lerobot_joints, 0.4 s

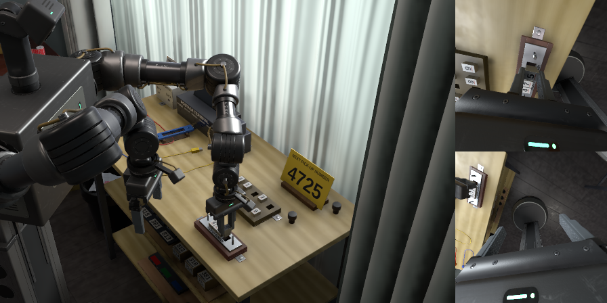R joints 125 17 -101 131 -67 25 -154, 371 -108 332, 0 0 -100, 0 -100 0, 110. L joints 90 17 -115 98 -66 -4 129, 499 140 73, 0 0 -100, -65 -76 0, 25. Torso joints 786. Base. Camera 751 -957 1164, -18 79 -59, 97 22 0
{"right_j1.pos": 125.4, "right_j2.pos": 17.3, "right_j3.pos": -101.2, "right_j4.pos": 131.4, "right_j5.pos": -66.7, "right_j6.pos": 25.0, "right_j7.pos": -154.0, "right_grip.pos": 100, "left_j1.pos": 89.8, "left_j2.pos": 17.0, "left_j3.pos": -114.7, "left_j4.pos": 97.5, "left_j5.pos": -65.5, "left_j6.pos": -3.6, "left_j7.pos": 129.2, "left_grip.pos": 23, "t1.pos": 785.8, "forward.pos": 0.0, "left.pos": 0.0, "turn_left.pos": 0.0}

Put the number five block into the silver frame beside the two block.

{"right_j1.pos": 125.4, "right_j2.pos": 17.3, "right_j3.pos": -101.2, "right_j4.pos": 131.4, "right_j5.pos": -66.7, "right_j6.pos": 25.0, "right_j7.pos": -154.0, "right_grip.pos": 100, "left_j1.pos": 87.5, "left_j2.pos": 16.6, "left_j3.pos": -115.3, "left_j4.pos": 95.1, "left_j5.pos": -64.3, "left_j6.pos": -4.4, "left_j7.pos": 127.4, "left_grip.pos": 0, "t1.pos": 785.8, "forward.pos": 0.0, "left.pos": 0.0, "turn_left.pos": 0.0}
